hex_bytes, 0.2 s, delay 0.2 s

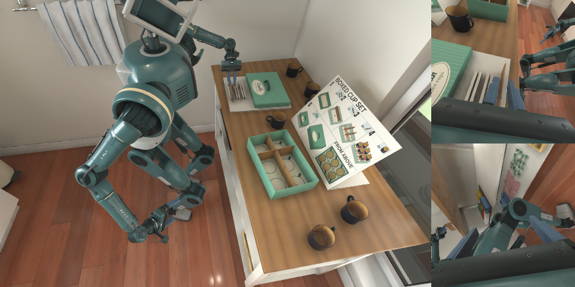R -196 1008 393, 55 50 67, -26 86 -43, 110. L 92 743 1021, 6 67 -74, -100 0 -9, 19. Base. Camera 1616, 0 78 62, 100 0 0

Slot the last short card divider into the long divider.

8008008008008008000007F37FB80A800800800D2E800800800
